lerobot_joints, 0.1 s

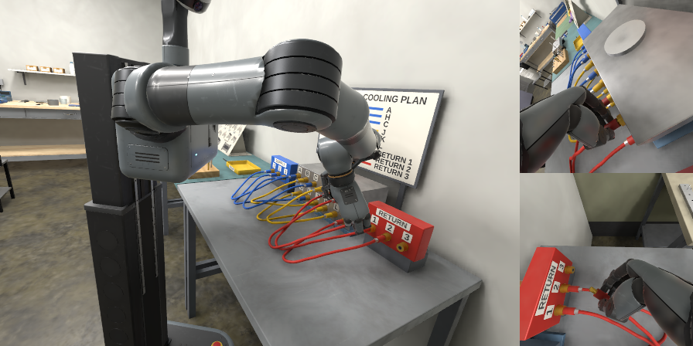R joints 91 47 -93 97 -106 64 -19, 559 3 967, 29 60 -75, 29 -80 -53, 9, tips 17 37 122, 25 63 124, 6 62 124, -14 43 57. L joints 83 54 -91 79 -83 98 -14, 529 194 949, 7 -19 -98, 62 -76 19, 8, tips 15 -33 124, 24 -58 126, 6 -57 125, -13 -42 56. Torso joints 686. Base. Camera 346 -657 1279, -10 95 -30, 99 13 8
{"right_j1.pos": 90.9, "right_j2.pos": 47.4, "right_j3.pos": -92.8, "right_j4.pos": 97.1, "right_j5.pos": -106.4, "right_j6.pos": 63.7, "right_j7.pos": -18.7, "right_grip.pos": 10, "right_thumb_x.pos": 17.2, "right_thumb_y.pos": 36.8, "right_thumb_z.pos": 121.9, "right_index_x.pos": 25.0, "right_index_y.pos": 63.4, "right_index_z.pos": 124.2, "right_middle_x.pos": 5.6, "right_middle_y.pos": 62.1, "right_middle_z.pos": 124.3, "right_ring_x.pos": -13.6, "right_ring_y.pos": 43.0, "right_ring_z.pos": 56.7, "left_j1.pos": 83.1, "left_j2.pos": 54.5, "left_j3.pos": -91.5, "left_j4.pos": 78.7, "left_j5.pos": -83.2, "left_j6.pos": 98.2, "left_j7.pos": -13.5, "left_grip.pos": 9, "left_thumb_x.pos": 14.7, "left_thumb_y.pos": -32.6, "left_thumb_z.pos": 123.6, "left_index_x.pos": 24.5, "left_index_y.pos": -58.3, "left_index_z.pos": 125.7, "left_middle_x.pos": 5.6, "left_middle_y.pos": -56.8, "left_middle_z.pos": 125.1, "left_ring_x.pos": -13.5, "left_ring_y.pos": -42.1, "left_ring_z.pos": 56.4, "t1.pos": 685.5, "forward.pos": 0.0, "left.pos": 0.0, "turn_left.pos": 0.0}

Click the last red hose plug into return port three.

{"right_j1.pos": 90.8, "right_j2.pos": 46.9, "right_j3.pos": -92.8, "right_j4.pos": 96.5, "right_j5.pos": -106.2, "right_j6.pos": 63.7, "right_j7.pos": -19.0, "right_grip.pos": 0, "right_thumb_x.pos": 21.5, "right_thumb_y.pos": 64.7, "right_thumb_z.pos": 108.9, "right_index_x.pos": 24.2, "right_index_y.pos": 47.1, "right_index_z.pos": 118.0, "right_middle_x.pos": 5.6, "right_middle_y.pos": 47.8, "right_middle_z.pos": 117.5, "right_ring_x.pos": -13.5, "right_ring_y.pos": 43.1, "right_ring_z.pos": 56.7, "left_j1.pos": 82.8, "left_j2.pos": 55.4, "left_j3.pos": -91.2, "left_j4.pos": 78.2, "left_j5.pos": -83.7, "left_j6.pos": 97.1, "left_j7.pos": -14.9, "left_grip.pos": 0, "left_thumb_x.pos": 21.5, "left_thumb_y.pos": -68.8, "left_thumb_z.pos": 106.8, "left_index_x.pos": 22.4, "left_index_y.pos": -37.6, "left_index_z.pos": 116.9, "left_middle_x.pos": 5.6, "left_middle_y.pos": -38.8, "left_middle_z.pos": 115.3, "left_ring_x.pos": -13.4, "left_ring_y.pos": -42.1, "left_ring_z.pos": 56.3, "t1.pos": 685.7, "forward.pos": 0.2, "left.pos": 0.0, "turn_left.pos": 0.0}
